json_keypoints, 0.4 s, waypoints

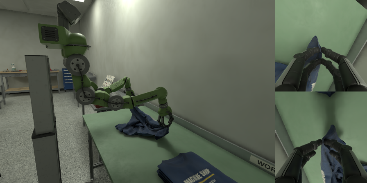R 649 -296 981, 31 0 -95, -94 16 -30, 0, tips 19 -3 143, 18 13 146, -18 32 146, -18 -24 146. L 657 286 979, 30 0 -95, 92 27 29, 0, tips 19 5 148, 18 -10 148, -18 -5 147, -18 4 147. Base. Camera -15 -1036 1435, 47 85 -22, 88 -48 3
{"right": {"points": [612.2, -295.7, 1095.0, 658.5, -297.2, 983.8, 639.7, -294.0, 977.8], "thumb": [18.6, -2.7, 142.8], "index": [18.4, 13.2, 145.6], "middle": [-18.4, 31.7, 146.3], "ring": [-18.4, -24.2, 146.5]}, "left": {"points": [620.1, 285.4, 1093.8, 665.7, 288.6, 982.4, 647.4, 283.2, 976.6], "thumb": [18.6, 5.3, 147.6], "index": [18.4, -10.0, 148.0], "middle": [-18.4, -4.6, 146.9], "ring": [-18.4, 4.2, 147.3]}, "base": [0.0, 0.0, 0.000]}

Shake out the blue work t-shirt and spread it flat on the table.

{"right": {"points": [599.8, -297.1, 1123.8, 646.4, -298.8, 1012.8, 627.7, -295.4, 1006.7], "thumb": [18.4, 2.6, 140.4], "index": [18.4, -1.3, 139.0], "middle": [-18.4, 31.3, 146.3], "ring": [-18.4, -24.1, 146.6]}, "left": {"points": [606.6, 287.2, 1122.8, 652.3, 290.4, 1011.5, 634.0, 285.1, 1005.6], "thumb": [18.0, -32.0, 120.0], "index": [18.4, 41.1, 105.2], "middle": [-18.4, 41.4, 106.0], "ring": [-18.4, -42.6, 104.7]}, "base": [0.1, 0.0, 0.000]}
